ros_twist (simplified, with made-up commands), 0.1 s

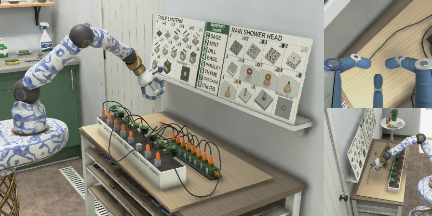R 664 -82 1037, 51 -26 -82, -85 -29 -44, 30, tips 0 -23 133, 20 12 132, -20 12 133. Base. Camera -369 -1752 1623, 51 81 -31, 85 -53 0

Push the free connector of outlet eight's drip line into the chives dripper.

twist: {linear: {x: 0.091, y: 0.098, z: -0.168}, angular: {x: 0.46, y: 0.52, z: -0.01}}
gripper: {position: 0.030}
thumb: {thumb_x: 0.000, thumb_y: 0.000, thumb_z: 0.000}
index: {index_x: 0.000, index_y: 0.000, index_z: 0.000}
middle: {middle_x: 0.000, middle_y: 0.000, middle_z: 0.000}
cmd_vel: {linear: {x: 0.000, y: 0.000}, angular: {z: 0.00}}
